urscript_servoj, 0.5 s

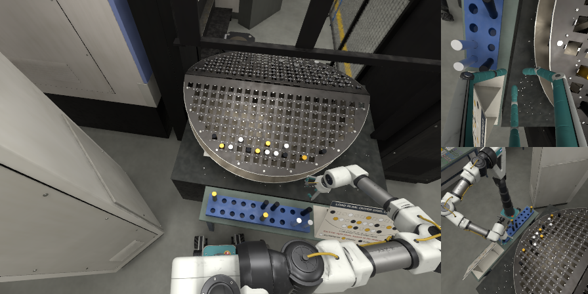R joints 70 89 -104 97 -99 50 -136, 371 -514 232, 12 -2 -99, 85 -52 12, 43, tips 0 -28 199, 24 14 200, -24 14 200. Torso joints 502. Base. Camera 39 -15 1364, 48 -1 -88, -4 -100 -1
servoj([1.2198, 1.5533, -1.8117, 1.7004, -1.7303, 0.8697, -2.3809])
rq_move(192)
set_thumb([0.000, -0.028, 0.199])
set_index([0.024, 0.014, 0.200])
set_middle([-0.024, 0.014, 0.200])
set_torso([0.502])
set_base([0.000, 0.000, 0.0000])

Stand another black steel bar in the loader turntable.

servoj([1.1035, 1.5811, -1.8721, 1.7085, -1.7051, 0.8074, -2.4901])
set_index([0.025, 0.014, 0.200])
set_middle([-0.025, 0.014, 0.199])
